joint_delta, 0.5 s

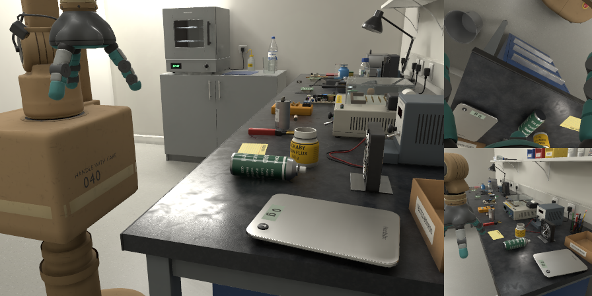R joints 39 6 126 0 90 -129, 347 -256 233, 0 0 -100, 0 100 0, 133, tips 0 -80 120, 70 40 120, -70 40 120. Torso joints 172. Camera 778 -819 309, -30 91 -29, 95 30 -2

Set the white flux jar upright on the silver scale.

R462511504505501563495t500507500i494497500m506497500
